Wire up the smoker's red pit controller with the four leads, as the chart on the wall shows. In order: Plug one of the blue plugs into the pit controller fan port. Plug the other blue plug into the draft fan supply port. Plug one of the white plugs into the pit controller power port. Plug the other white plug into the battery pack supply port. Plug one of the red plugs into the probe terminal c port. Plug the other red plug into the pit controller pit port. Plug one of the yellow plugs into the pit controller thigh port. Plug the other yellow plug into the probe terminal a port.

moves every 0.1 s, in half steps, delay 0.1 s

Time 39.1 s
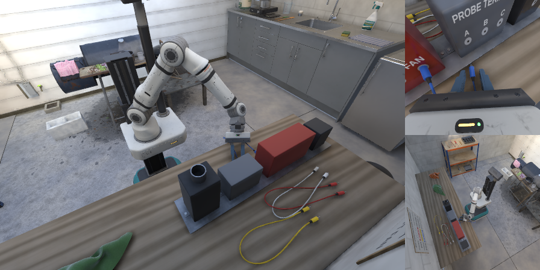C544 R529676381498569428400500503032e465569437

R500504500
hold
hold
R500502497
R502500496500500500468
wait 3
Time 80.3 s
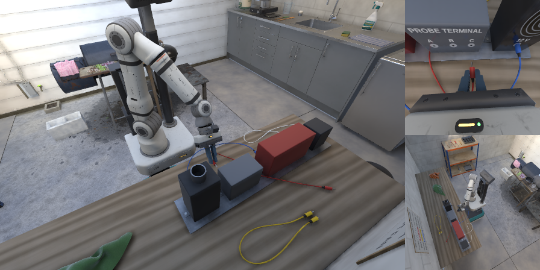C544 R502666369518582446415486450012e429549419

hold
R500498500
hold
R501500499
R508492485
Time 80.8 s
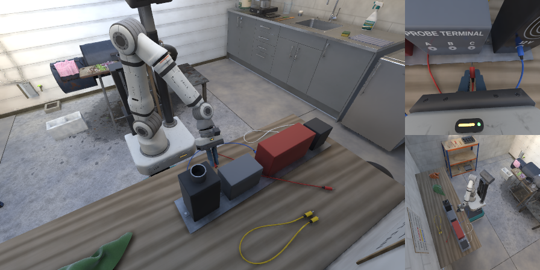C544 R502666368518582446415486450012e430549419

R514486471499500499500
R515488469
R512494478
R510498485
R509500486
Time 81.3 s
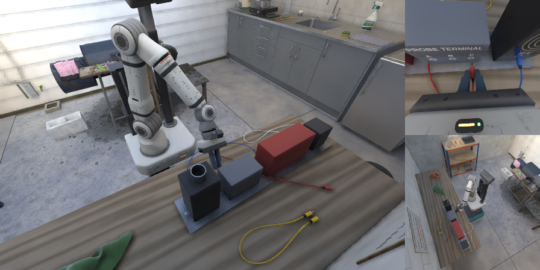C544 R505664362519582446415486450012e433550418

R510500485
R510498482
R512498481
R512496478
R512496481
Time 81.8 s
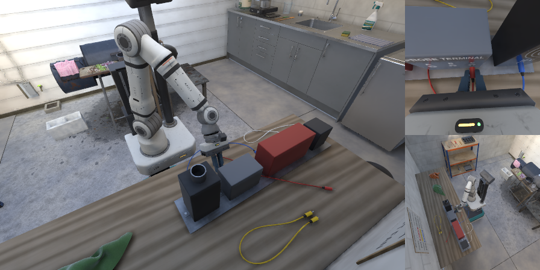C544 R507664358518583447415487450012e436550416

R513496479
R510496482
hold
hold
hold
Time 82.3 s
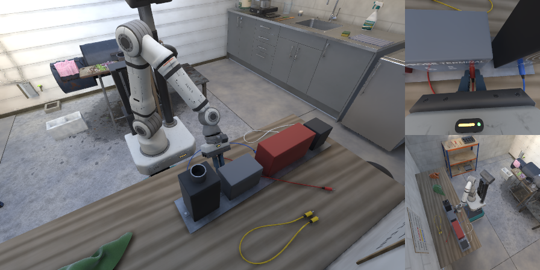C544 R508664358518583447415487450012e436550415

hold
R504496493
R501496499
R499496501496500498500
R498496504
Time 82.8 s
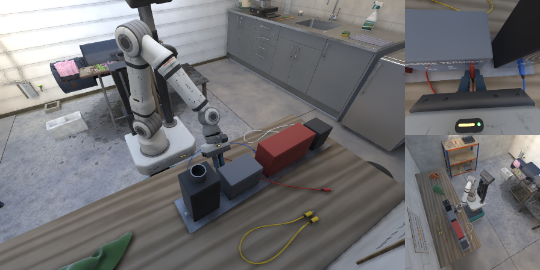C544 R508664358518582446415486450012e436550416

hold
hold
hold
hold
hold
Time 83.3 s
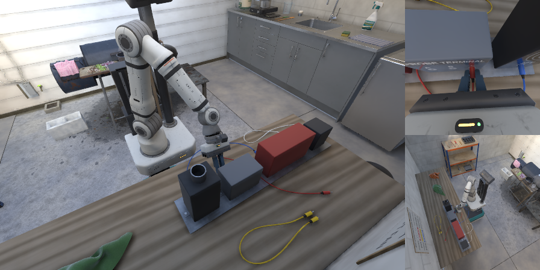C544 R508664358518582446414486450012e436550416

hold
R497496506500500500520
hold
hold
hold
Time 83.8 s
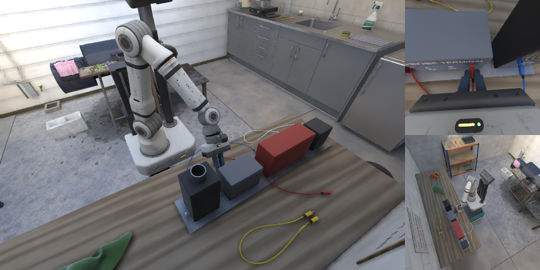C544 R507664358518582446414486450026e436550416

hold
hold
hold
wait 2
R494478505
R493454513
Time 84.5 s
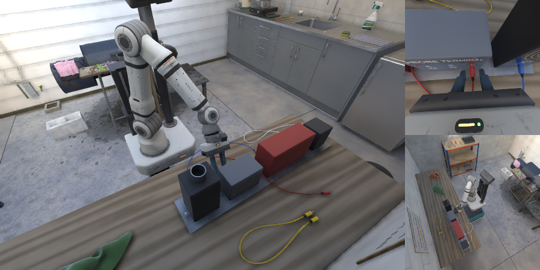C544 R507664358518582446414486450032e434550417

R498426524500494497500
R515410527502486496500
R544412511504478493500
R572430489506472492500
R594456466506468492500
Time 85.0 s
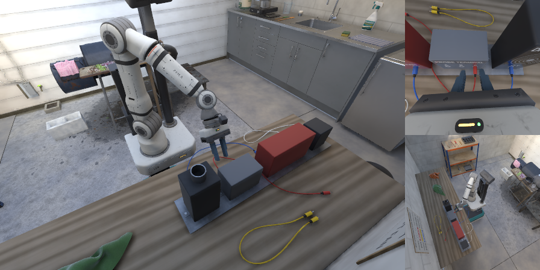C544 R512644362528582450420490440032e422549421

R602476456506468492500
R603492449505470490500
R605502448502470490500
R603510449499470490500
R603516452499470490500
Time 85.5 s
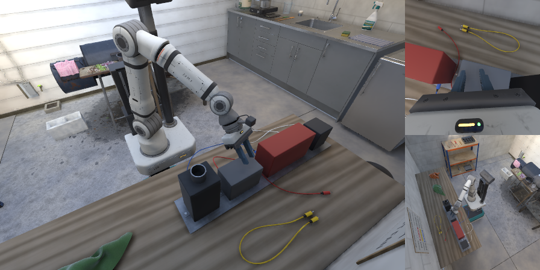C544 R541640349547580464441499419032e440551411

R605520456496470490500
R607522462495472491500
R607524471495472491500
R608526478495470491500
R611528483496466490500
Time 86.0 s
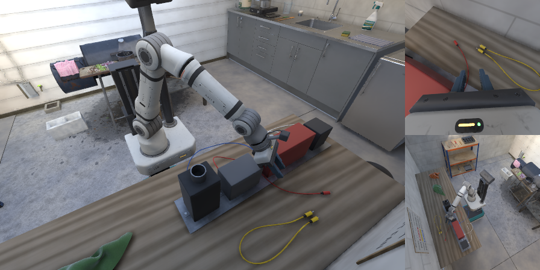C544 R565645340560576474461500408032e461560398

R609528490496464490500
R605530497498464486500
R596532503499464484500
R585536508500466483500
R573536511500468483500
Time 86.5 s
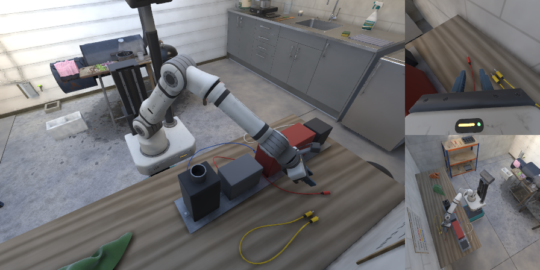C544 R592652338573568493490500400032e479575387

R556532513500474486500
R539524510502482490500
R521514508500490494500
hold
hold
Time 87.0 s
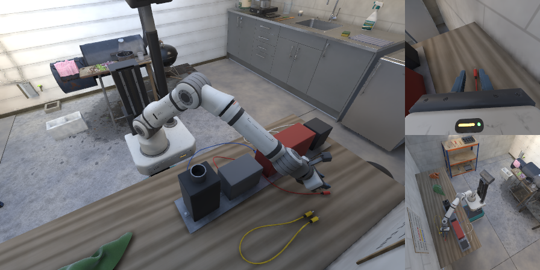C544 R603658340579562505507500400032e485583382

hold
R510518499
R521534496
R533550494
R537554493
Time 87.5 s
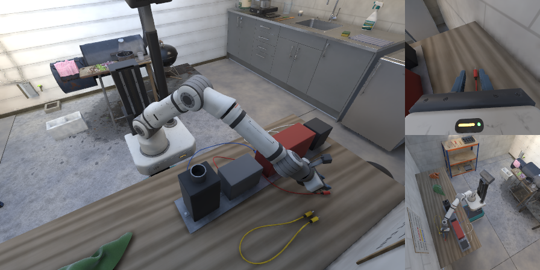C544 R607664339579562506507500400032e489588381

R526552495
R513544499
R501530501500502500500
R499520501
R500516500
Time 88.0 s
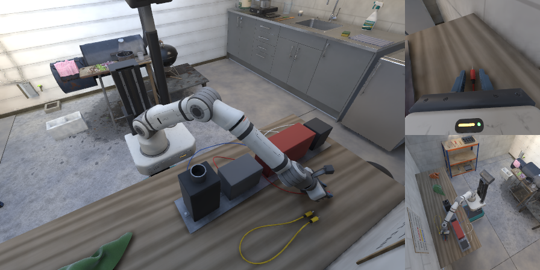C544 R610674339579562505507500400032e494594379

R500512500
R500508500
hold
hold
R500504500
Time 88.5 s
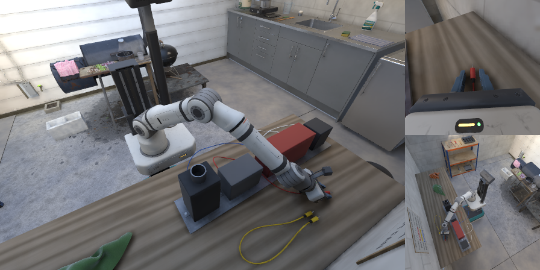C544 R610675339579561505506500400032e494595378

R500502500500500500468
hold
hold
R500502500
hold
hold
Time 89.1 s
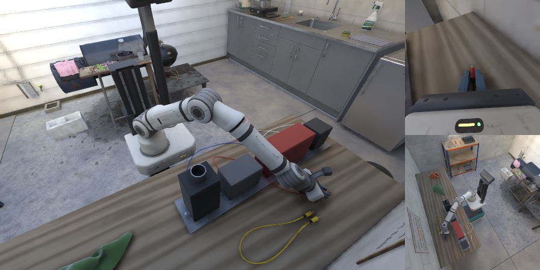C544 R610675339579561505507500400012e494595378

hold
hold
R501480499
R499454499
R489422503500502500500
R473406506500508500500
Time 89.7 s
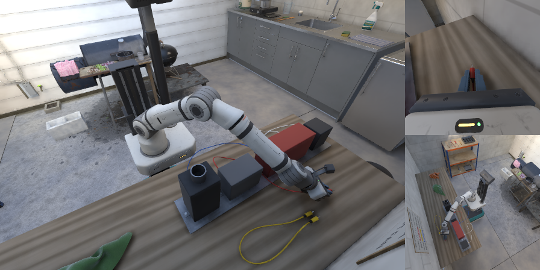C544 R609667339579561505506500400012e491591380

R453406511500514500500
R436414517500518500500
R426426523500522500500
R418438530500526500500
R415450539500528500500
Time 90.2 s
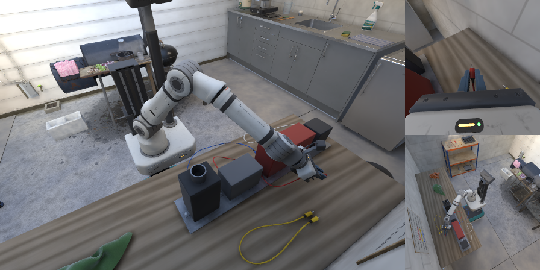C544 R593646344579561491489500401012e475570391

R412456544500530500500
R411460548501530499500
R409462550500528497500
R411464548500524497500
R411462548499524496500
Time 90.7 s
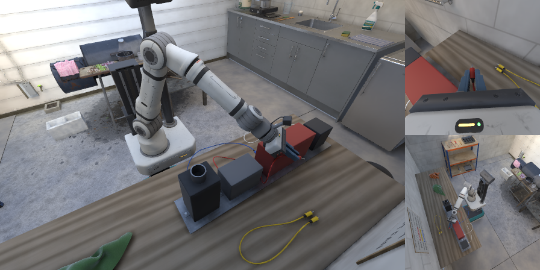C544 R569634357576559471463501407012e453555407

R412462553499524493500
R418464564497524489500
R444484580497526489500
R473504597499526490500
R500522605502526496500
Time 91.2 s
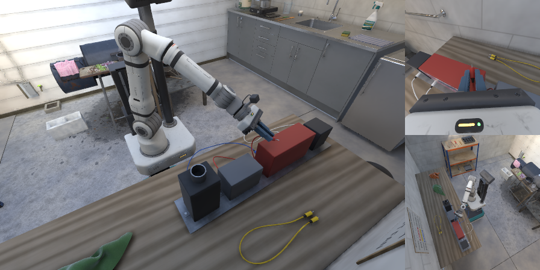C544 R555629374572552455445503416012e435550419

R513528606501524499500
R523536603503524503500
R527546598505526506500
R531562589505526509500
R536574579505526509500
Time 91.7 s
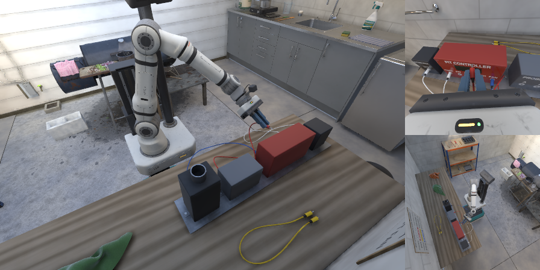C544 R560640400558555441427504432012e450553426

R541584566505526509500
R542586556505526509500
R541584538504522507500
R539574518503516506500
R530552494503508503500
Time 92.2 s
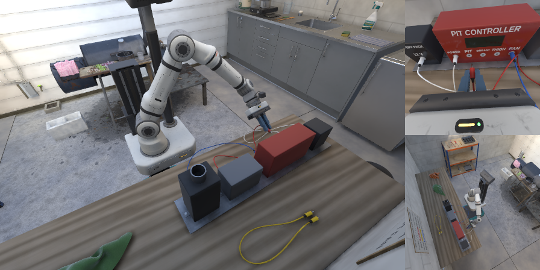C544 R571662412540562432414500449012e476566435

R520530481
R510512482
hold
hold
hold
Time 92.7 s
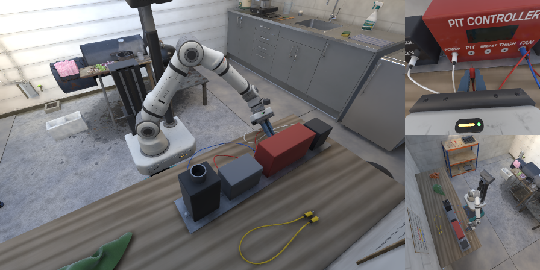C544 R573665409540562433414500449012e480569435

R509494486500502500500
R518490472
R518492469
R513496476
R510498485499500499500
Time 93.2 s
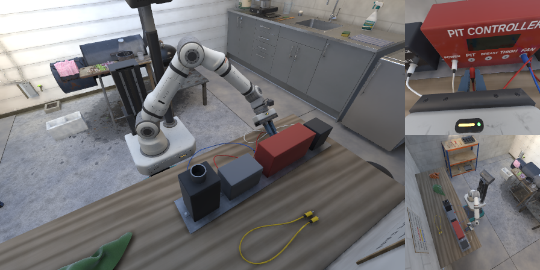C544 R576663404539562432413500450012e481569432

R509500486
R509500483
R510500482
R512498481
R512498481
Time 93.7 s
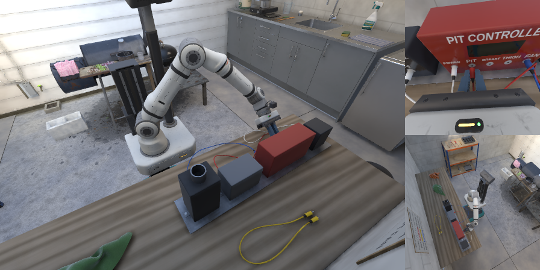C544 R579664401539562432413500450012e483570430

R512498481
R512498478
R512498478
hold
hold
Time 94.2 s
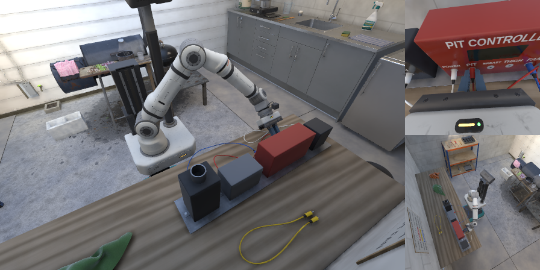C544 R580664399539563433414500450012e483570430

R503498492
R500498497
R499498501
R497498506
hold
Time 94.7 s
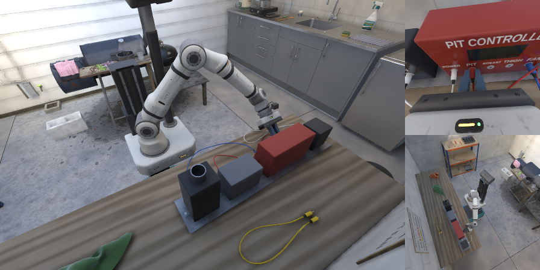C544 R580664399540562432413500450012e483570430

hold
R497496506500500500520
hold
hold
hold
R499500501
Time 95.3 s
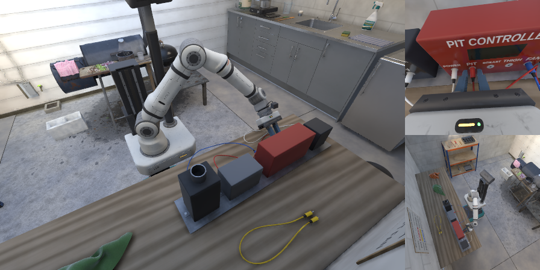C544 R579663400540561432413500450032e483570430

hold
hold
hold
R496480507
R490454512
R475420518497490494500
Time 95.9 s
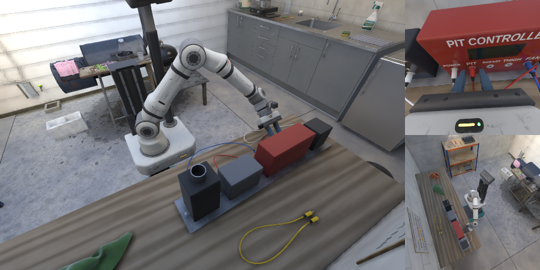C544 R579661401540562432413500450032e480568431

R464402515493476487500
R455394493489460480500
R456404470487452474500
R467432451489452477500
R482460446491458484500
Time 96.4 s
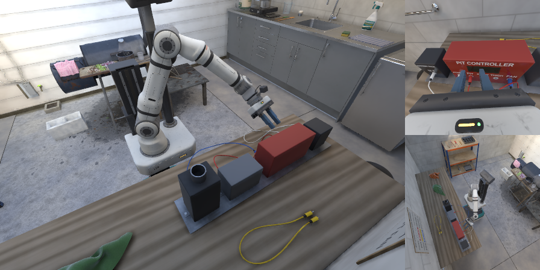C544 R569636398570546445435508424032e453554424

R490474443490464487500
R496482440492468491500
R502490438493472496500
R509498434493474498500
R512502431492474500500
